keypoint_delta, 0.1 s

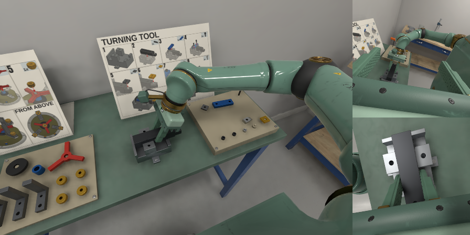R -62 448 307, -40 90 -16, -37 0 93, 32. L -335 134 154, 91 7 41, 41 -12 -90, 110. Base. Head -21 50. Camera 489, 0 76 64, 100 0 0

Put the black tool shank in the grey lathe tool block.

R500502500496499510503499491 L500500500 B500500500
